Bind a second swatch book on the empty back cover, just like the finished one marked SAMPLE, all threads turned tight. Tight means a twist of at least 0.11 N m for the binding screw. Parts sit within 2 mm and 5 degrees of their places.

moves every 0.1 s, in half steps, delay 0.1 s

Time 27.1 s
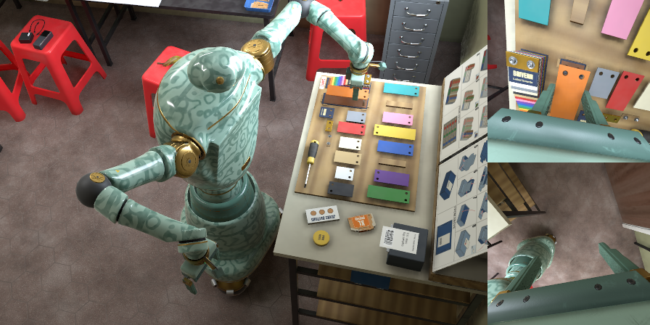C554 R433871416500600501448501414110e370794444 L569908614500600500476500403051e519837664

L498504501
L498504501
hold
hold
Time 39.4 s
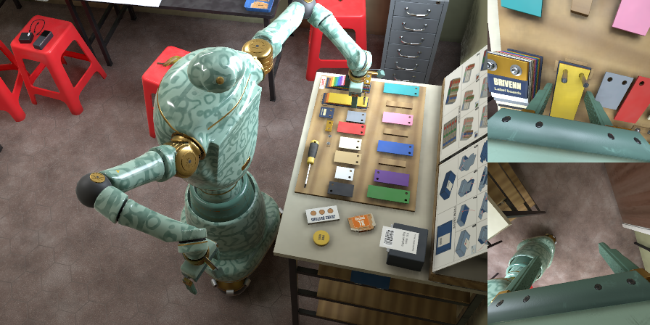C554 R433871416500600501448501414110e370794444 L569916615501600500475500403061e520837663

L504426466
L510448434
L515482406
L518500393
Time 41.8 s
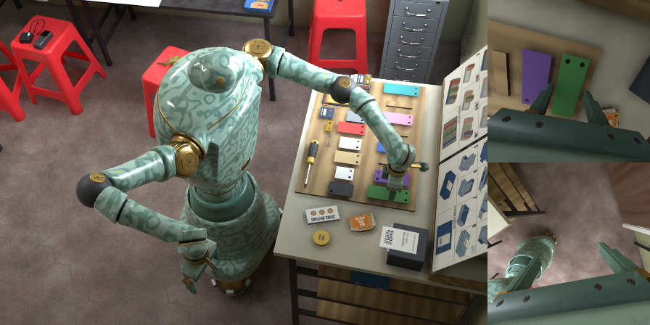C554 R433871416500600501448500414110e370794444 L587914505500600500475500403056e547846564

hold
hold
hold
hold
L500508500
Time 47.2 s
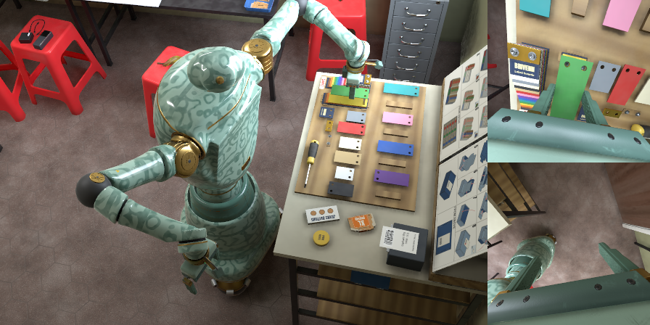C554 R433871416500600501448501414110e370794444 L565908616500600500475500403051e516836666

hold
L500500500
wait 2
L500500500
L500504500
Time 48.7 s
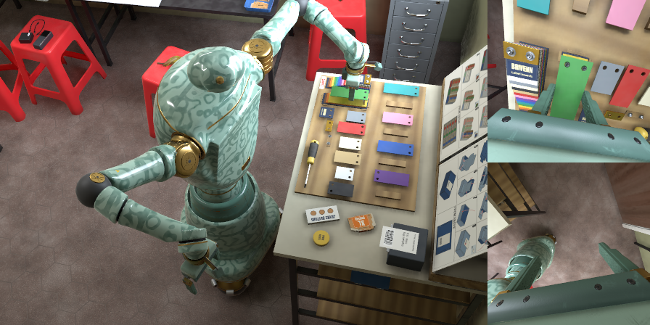C554 R433871416500600501448501414110e370794444 L565910616500600500475500403051e516836666

L499528498
L498534501
L498534501
L500522500
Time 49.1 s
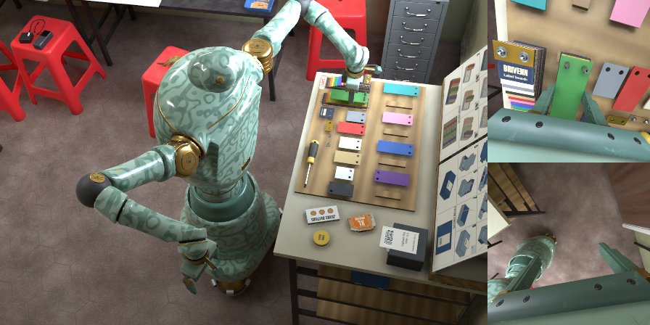C554 R433871416500600501448501414110e370794444 L565915616500600500475500403051e518836665

L500512500500500500511
hold
L498500501
hold
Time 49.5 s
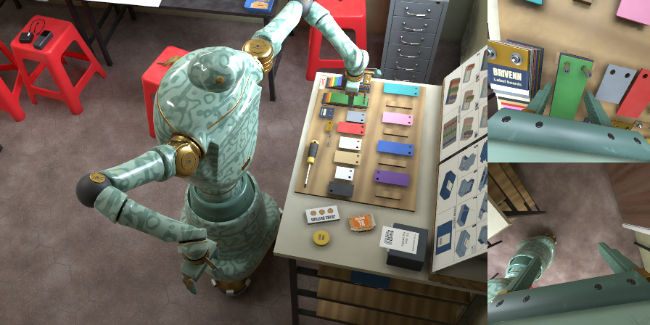C554 R433871416500600501448501414110e370794444 L565918615500600500475500403062e518837664

hold
hold
L500486500
L504468500
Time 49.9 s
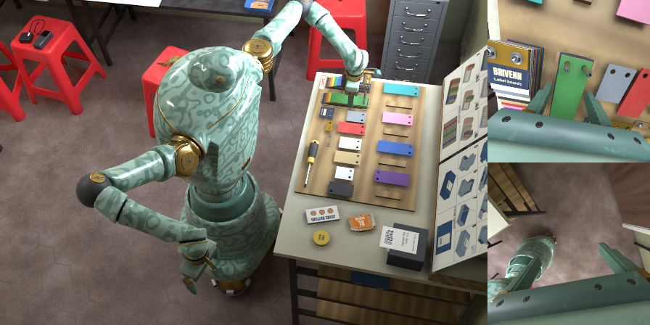C554 R433871416500600501448501414110e370794444 L565917616500600500475500403062e518836665

L517446502
L533434507500500500494
L560448511
L583470515
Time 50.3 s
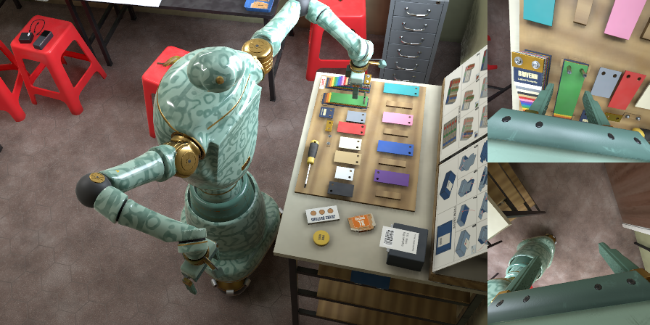C554 R433871416500600501448501414110e370794444 L573905617500600499475499403056e519836664

L593494516
L595512517502500499500
L598520518
L596520519e560500443
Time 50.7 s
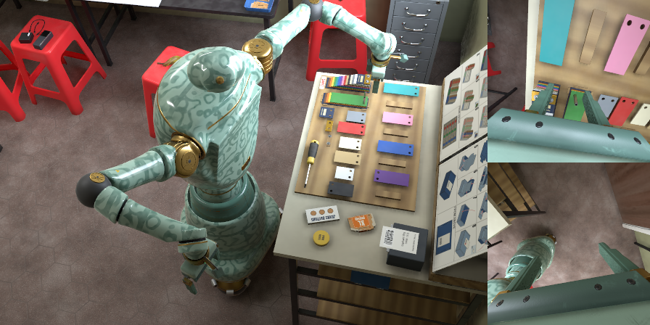C554 R433871416500600501448501414110e370794444 L593906621499600500475499403056e531837655

L595520517
L595516517
L576522516
L557524513
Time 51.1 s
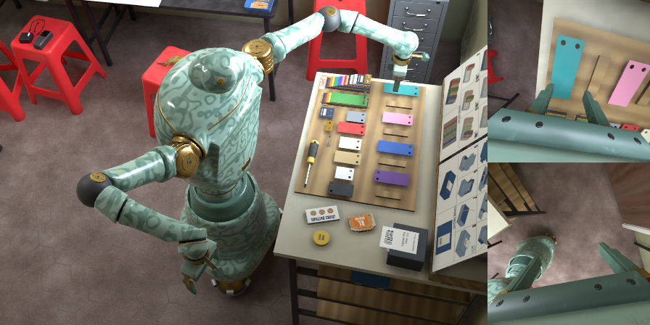C554 R433871416500600501448500414110e370794445 L612910624499600499475499403056e544838639

L533522507
L514518501
L504514503
L501508502
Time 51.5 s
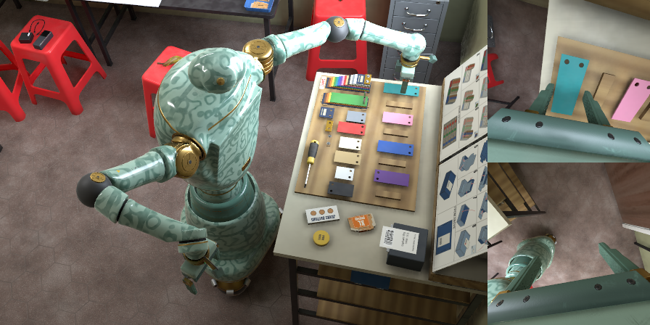C554 R433871416500600501448501414110e371794444 L617915625500600500475500403056e547841633

hold
L500500500
hold
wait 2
L498508501
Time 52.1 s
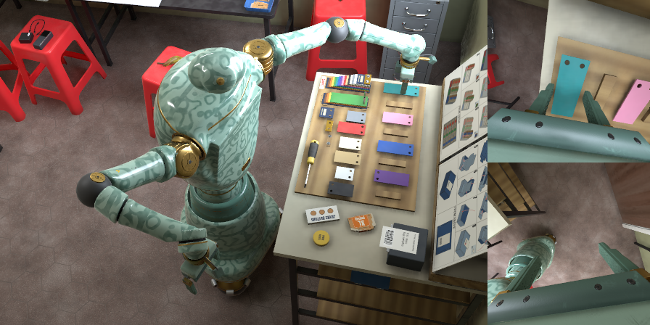C554 R433871416500600501448501414110e371794444 L617915625500600500475500403056e547842633

L498516501
L498518501
L498516501
L500510500
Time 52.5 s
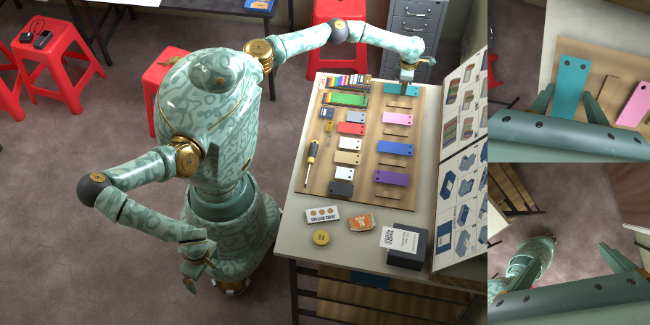C554 R433871416500600501448501414110e371794444 L616918625500600500475500403056e547843632

L500506500
hold
L498500501
L498500501500500500486
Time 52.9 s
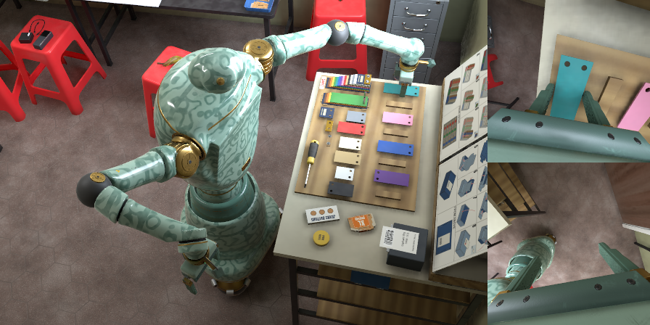C554 R433871416500600501448501414110e371794444 L617920625500600500475500403056e547844632

hold
hold
hold
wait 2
L498482501
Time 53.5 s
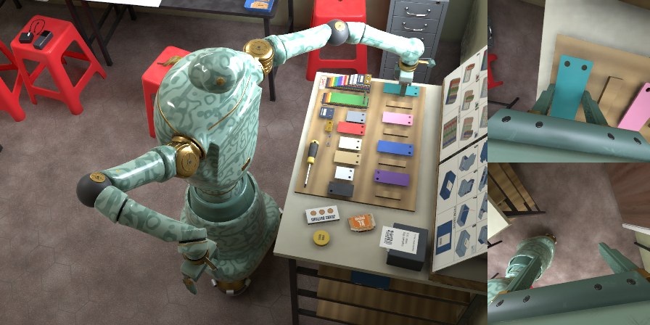C554 R433871416500600501448501414110e371794444 L616920625500600500475500403051e547844632

L495462498
L478440496
L455428492
L425442488
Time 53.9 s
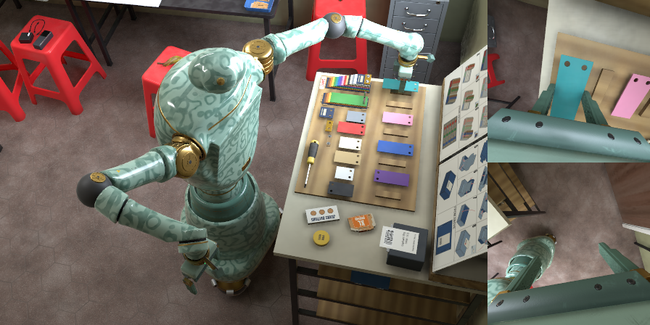C554 R433871416500600501448501414110e371794444 L612908624501600500475501403051e542838641

L403466484
L393488482
L392500481
L389506480
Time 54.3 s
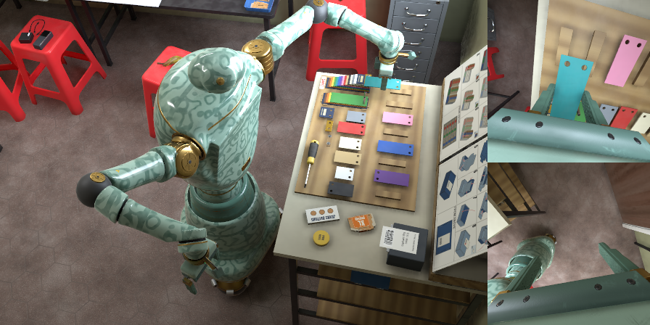C554 R433871416500600501448501414110e371794444 L590904620501600500475501403051e529836657

L389506480
L400504483
L417504485
L442510490
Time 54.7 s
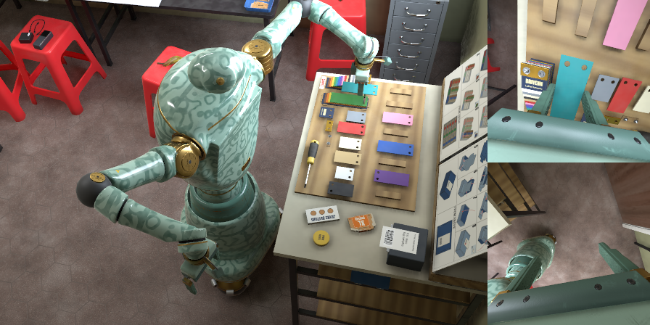C554 R433871416500600501448501414110e371794444 L569905616501600500475501403051e517837665

L468512495
L485512497
L495508498
hold
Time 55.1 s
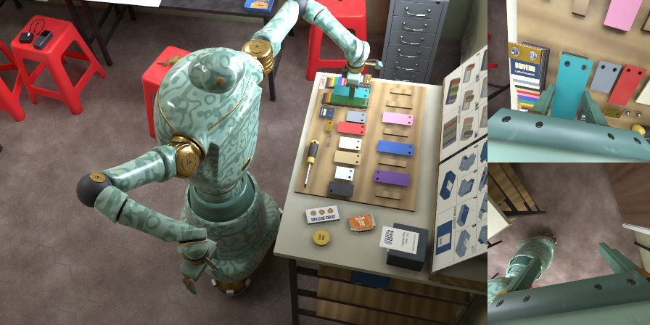C554 R433871416500600501448501414110e371794444 L565908615500600500475500403051e516837666

L500502500
hold
hold
hold
L498502501
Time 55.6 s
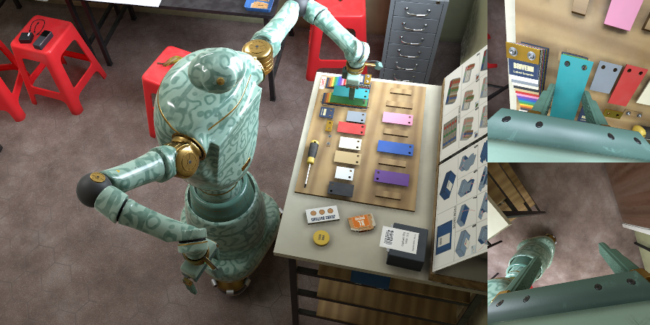C554 R433871416500600501448501414110e371794444 L565908615500600500475500403051e516837666

L498504501
L498504501
L498504501
L498504501
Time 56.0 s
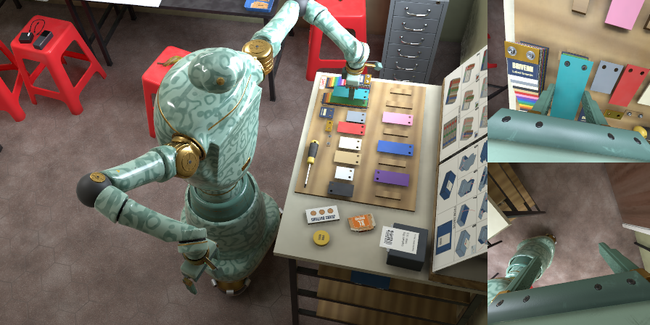C554 R433871416500600501448501414110e371794444 L565909616500600500475500403051e516837666

L500504500
hold
hold
hold
L500512500
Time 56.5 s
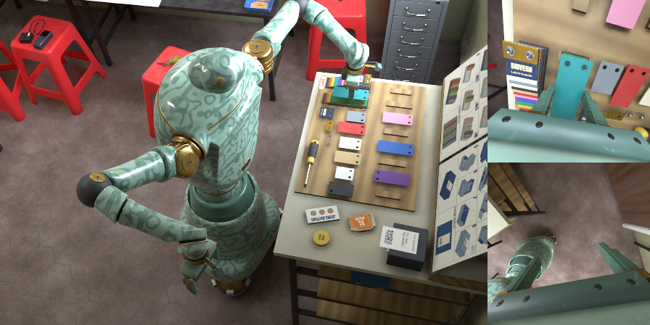C554 R433871416500600501448501414110e371794444 L565910615500600500475500403051e516837666

L498524501
L498530501499500498500
L500530500
L500522500
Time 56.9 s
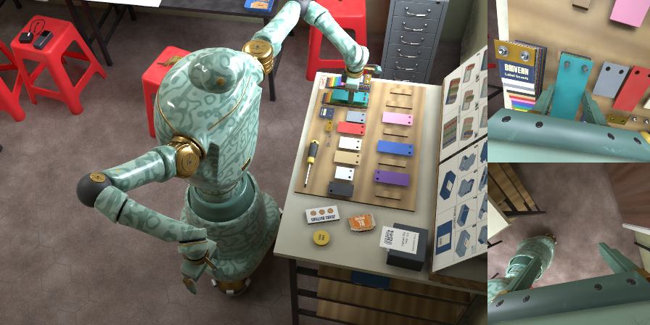C554 R433871416500600501448501414110e371794444 L565915616500600500475500403051e517837665

L500512500500500500511
hold
L498500501
hold
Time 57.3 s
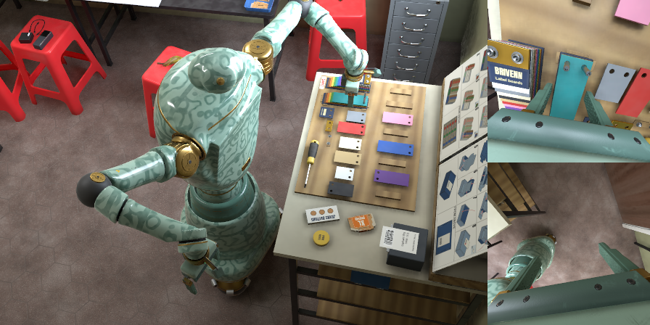C554 R433871416500600501448501414110e371794444 L565917615500600500475500403062e518837665

hold
hold
L500484500
L503466494500500500494
